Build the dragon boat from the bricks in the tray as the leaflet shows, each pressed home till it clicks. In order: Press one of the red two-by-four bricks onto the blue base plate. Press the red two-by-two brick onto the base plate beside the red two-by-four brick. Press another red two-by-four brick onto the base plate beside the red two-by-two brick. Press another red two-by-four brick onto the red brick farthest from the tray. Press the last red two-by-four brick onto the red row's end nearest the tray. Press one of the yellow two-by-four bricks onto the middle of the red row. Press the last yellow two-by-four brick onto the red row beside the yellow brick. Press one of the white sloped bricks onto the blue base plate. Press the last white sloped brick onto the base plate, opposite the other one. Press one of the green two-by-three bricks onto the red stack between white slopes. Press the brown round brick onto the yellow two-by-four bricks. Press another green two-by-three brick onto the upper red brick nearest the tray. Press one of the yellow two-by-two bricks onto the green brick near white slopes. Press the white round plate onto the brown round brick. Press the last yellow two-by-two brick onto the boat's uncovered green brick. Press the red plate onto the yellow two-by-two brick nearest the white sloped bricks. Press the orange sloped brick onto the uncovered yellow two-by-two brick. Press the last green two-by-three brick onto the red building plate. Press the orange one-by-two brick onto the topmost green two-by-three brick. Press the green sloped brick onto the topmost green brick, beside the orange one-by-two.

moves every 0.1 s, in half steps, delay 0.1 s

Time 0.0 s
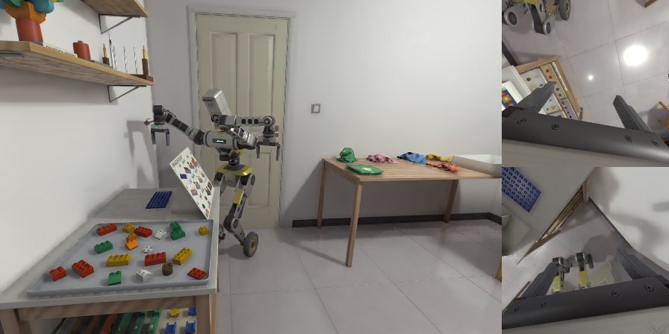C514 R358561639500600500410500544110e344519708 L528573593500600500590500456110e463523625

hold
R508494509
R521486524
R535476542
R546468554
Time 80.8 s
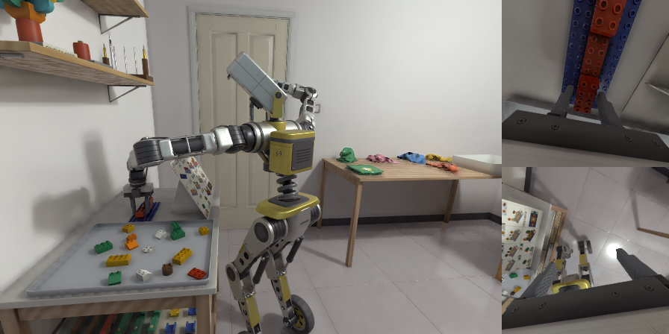C514 R515518606500600500576500566110e585483609 L381615498500600500599500515044e419535442

hold
hold
L500486500
L500470498
L505464490500496500500
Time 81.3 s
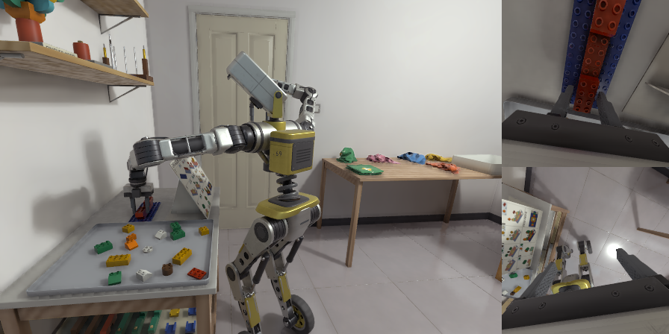C514 R515518606500600500576500566110e585483609 L381612498500600500599500515044e420534441

L510468477500492500500
L520478449500484500500
L533486424500476500536
L544494409500470500500
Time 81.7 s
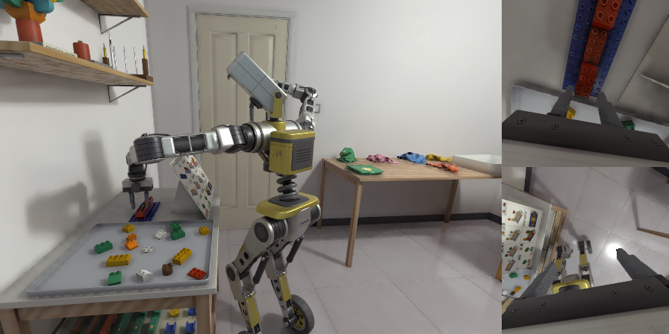C514 R515518606500600500576500566110e585483609 L384607490499600500597500523047e426528433

L551498403500466500500
L557500404500464498500
L561500406500466498500e574450447
L565500408500466500500
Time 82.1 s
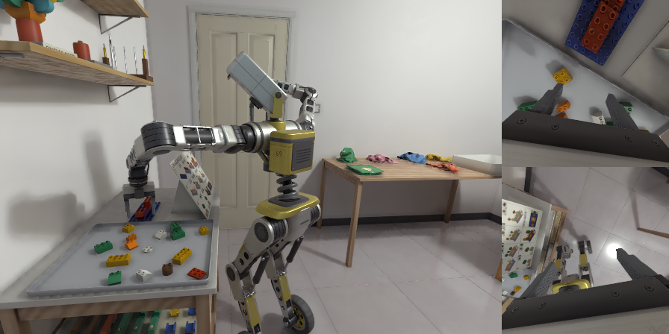C514 R515518606500600500576500566110e585482609 L395606470500600500588500547080e440517420

L568500413500466500500
L574502415500466498500
L578500419500464498500
L582500421500464498500e585460482
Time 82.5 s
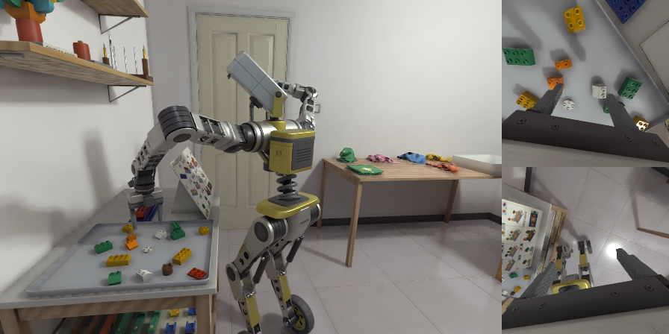C514 R515518606500600500576500566110e585482609 L413606449500600500571500571080e457506414

L583500426500466500500e589466486
L587500432500466500500e587466494
L589502436500466498500e570456507
L588506442500470498500e539444523
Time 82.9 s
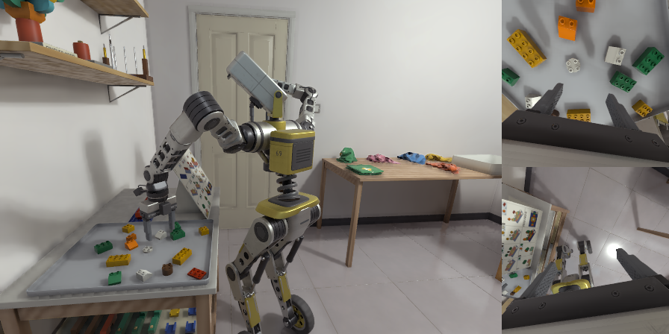C514 R515518606500600500576500566110e585483609 L429606435499600501552500585080e475498413

L580510449500472500500e508442531
L559516464500480500500e484460525
L538520479500488500500e471482514
L517516489498494498500e469494508
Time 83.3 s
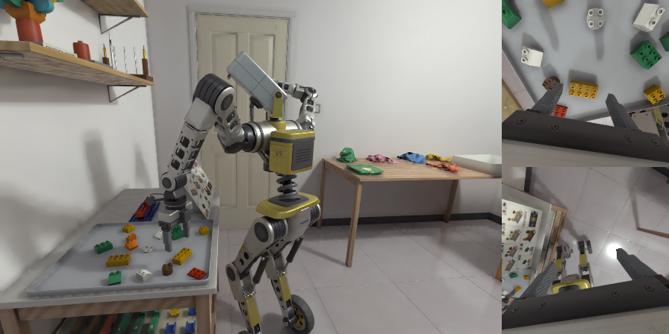C514 R515518606500600500576500566110e585483609 L444609426499600501536499593080e474489418

L504510496e474498506
L500506500500500500500e486500503
hold
hold
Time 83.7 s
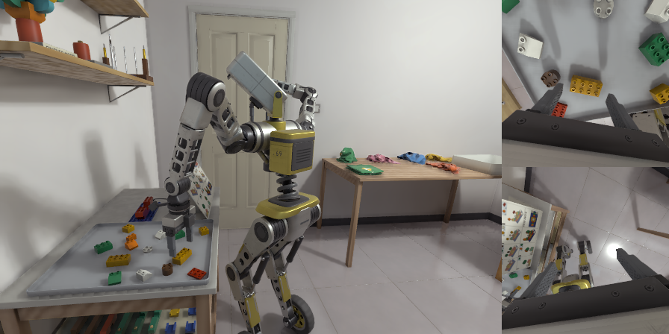C514 R515518606500600500576500566110e585483609 L446611425500600501535500594080e471489418

hold
L498514502e472504504
L498528502e447512506
L498534502e456522499
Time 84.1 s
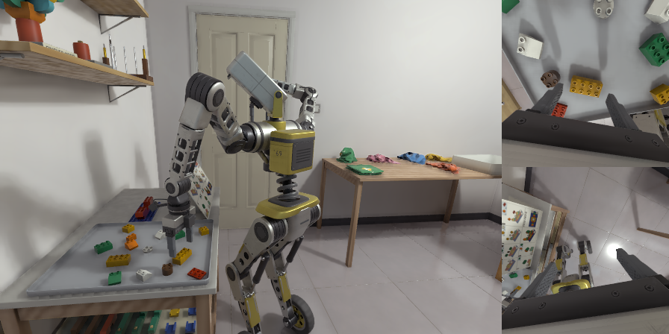C514 R516518606500600500576500566110e585483609 L445613425500600501535500594080e465490419

L500532500500498500500e479526490
L500524500
L500514500
L500506500
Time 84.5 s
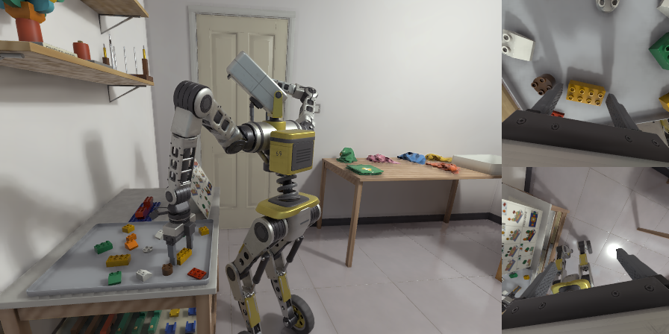C514 R515518606500600500576500566110e585483609 L445619425500600501534499594080e462495417

hold
hold
L500500500500500500460
L500500500500500500460
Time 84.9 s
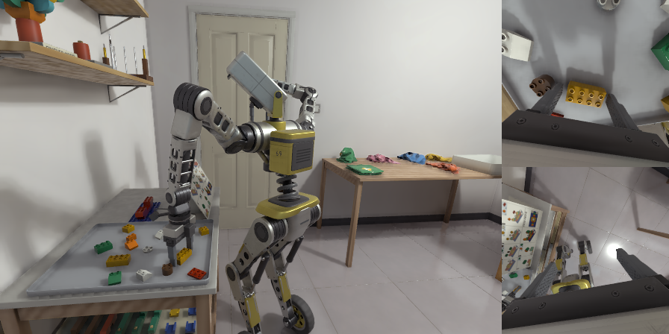C514 R515518606500600500576500566110e585483609 L445620425500600501534499594077e462495417

L500500500500500500460
L500500500500500500490
L500500500500500500490
L500500500500500500490
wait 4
L500486500
L498472502500502500500
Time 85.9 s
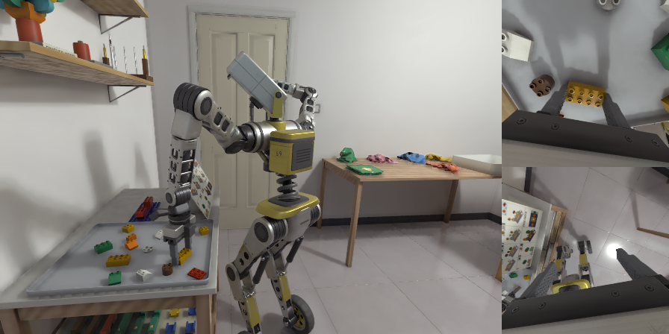C514 R515518606500600500576500566110e585483609 L445619425500600501534499594062e462494418

L489460513500506500500
L478456529500510500500
L458458549500516500500
L441464566500522500500
